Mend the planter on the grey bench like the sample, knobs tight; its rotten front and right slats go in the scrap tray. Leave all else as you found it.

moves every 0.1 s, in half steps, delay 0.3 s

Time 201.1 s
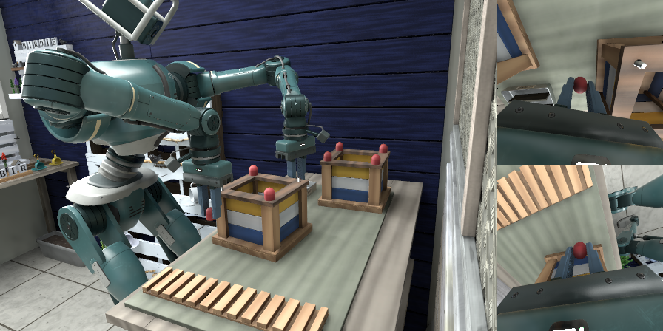C515 R476580444500600500414500550024e429501391 L532579492500600500429500430024e527506564

R510470530500392500500 L498456466500392500500e492472470
R508490530500392500500 L498478466500390498500e492480468
R508498530500390500500 L500492466498390498500e492482466
R508500530500390500500 L500500468498392498500
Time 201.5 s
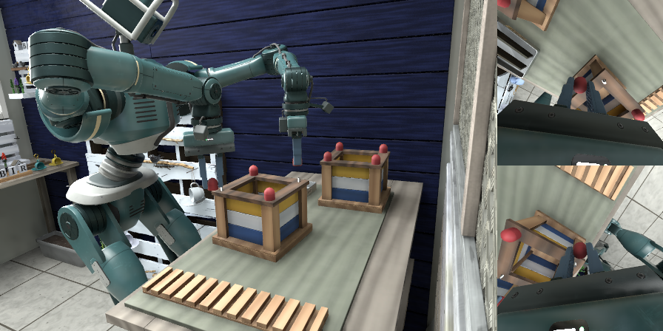C515 R477567450500600500402500482024e431494393 L532564486499600500492500400024e526496559

R510500530500392500500 L498502468498394498500
R510502530500392500500e528506516 L498508468498398500500
R508500528500392500500e526502518 L498512472498408500500
R506500524498392500500e520508510 L498514480500434500500
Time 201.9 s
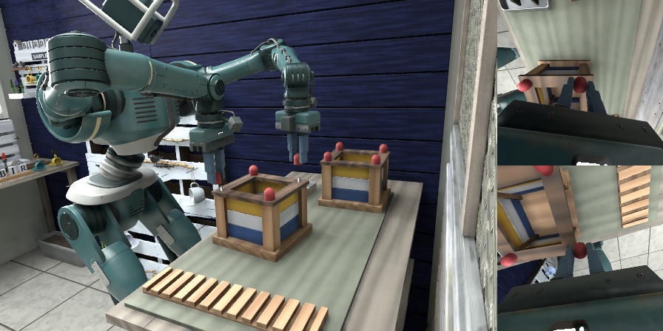C515 R479566457500600500454500411024e436496396 L531561478500600500574500432024e524493551

R504500516500392500500e516512510 L500512488500462500500
R502500508500398500500e508510504 L500508496500482500500
R500500504500410500500e504508502
R500500502500438500500
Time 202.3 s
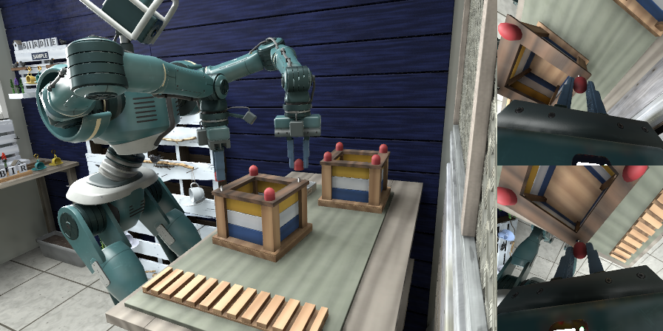C515 R481566463500600500532500405024e442497399 L531564472500600500599500484024e523492545

R500500500500466500500
R500500500500486500500
hold
hold
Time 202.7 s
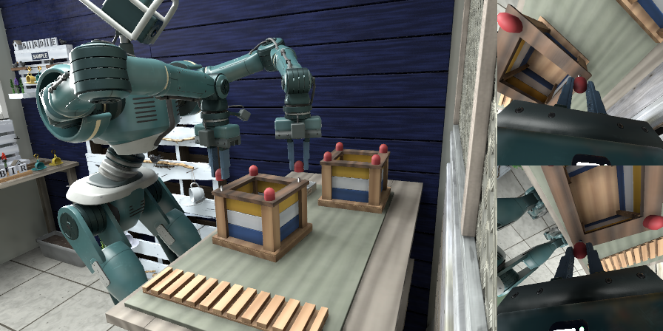C515 R481566463500600500578500437024e443499400 L531565472500600500599500489024e523493544

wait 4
R502506500 L500508500
R502514500 L498516500
R500522500 L498522500
R500524500 L498524500
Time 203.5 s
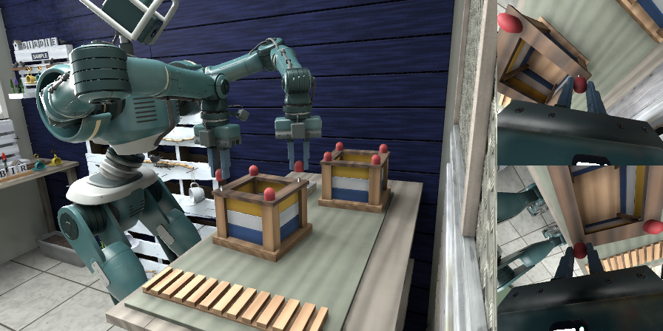C515 R481566463500600500580500440024e443499400 L531565472500600500599500489024e523492544

R500520500 L500520498
R500512500 L500512498
R500506500 L500506500
R500502500
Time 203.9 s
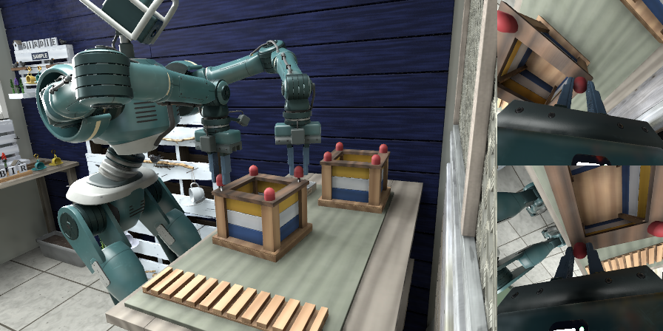C515 R481569463500600500580500440024e444502400 L531568472500600500599500489024e523495544

hold
hold
R500502500 L500502500
R500504500 L500504500
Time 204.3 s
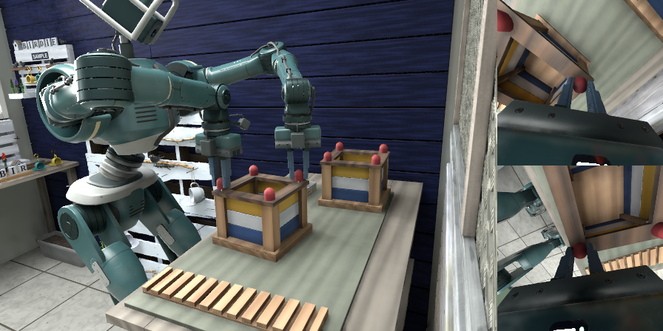C515 R481572463500600500580500440024e444503400 L531570472500600500599500489024e523495544

R500506500 L500506500
R502506500500504498500 L500506500500504500500
R502506500500530498500 L500506500500532500500e500500498
R502506500500562500500 L500506500500564500500
R502506500500588500500 L500506500500590500500
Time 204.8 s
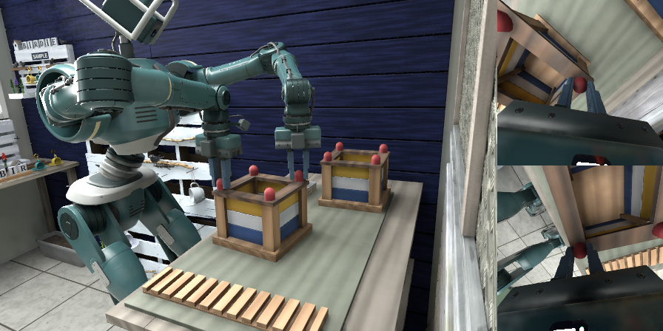C515 R481572463500600500580500440024e444503400 L531571472500600500599500489024e523496544

R502506500500604500500e500492502 L500506500502604500500e504514502
R502506500500612500500 L500506500502612500500
R502506500500614500500 L500506500502614500500
R502506500500614500500 L500506500502614502500e504516504
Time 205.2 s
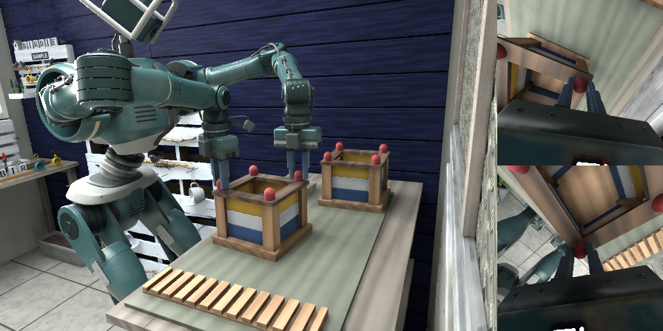C515 R481572463500600500550500413024e444503400 L531571472500600500587500450024e524497544

R502506500500614500500 L500506500502614502500
R502506500500614498500e500490502 L500506500502614502500e502510500
R502506500500614498500 L500506500502614502500
R502504500502614500500 L500506500502614500500
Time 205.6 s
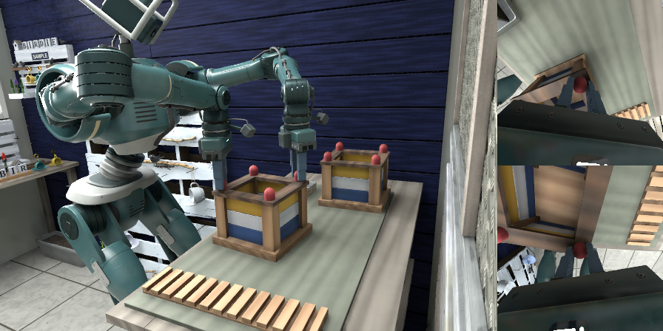C515 R481572463500600500470500404024e444501400 L531571472500600500522500403024e525500545

R502504500502614500500e500492502 L500506500502614500500e502512498
R502504500502614498500 L500506498502614500500
R502504500500614498500 L500506498502614500500
R502504500500614500500 L500506498502614500500e500506498
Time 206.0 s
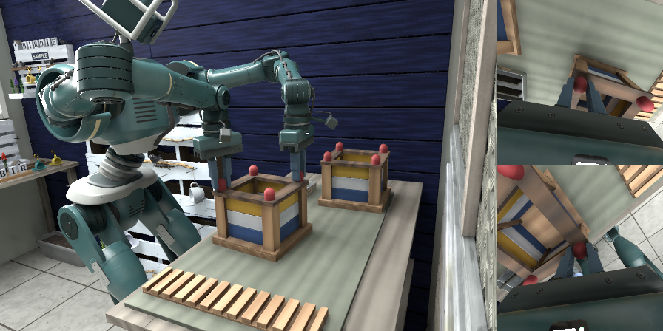C515 R481572463500600500409500458024e444499401 L531571472500600499443499418024e525502546

R502504500502614498500 L500506498502614500500
R502504500500614498500e500488504 L500506498502614500500
R502504500500614500500 L500506498502614500500
R502504500500614500500 L500506498500614500500e502510502
